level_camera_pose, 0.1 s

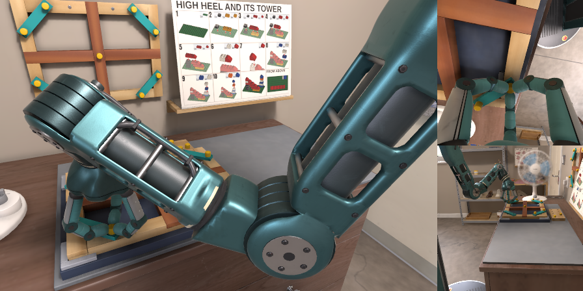R -165 332 344, -1 100 0, 12 0 -99, 10, tips 0 -12 135, 12 7 135, -12 7 135. Base. Camera 386, 1 44 90, 100 -3 0
R459583336499600500512500401010t500500500i500500500m500500500 B500500500

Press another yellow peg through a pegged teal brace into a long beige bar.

R459584336500600500513500401006t500518485i475486474m524486475
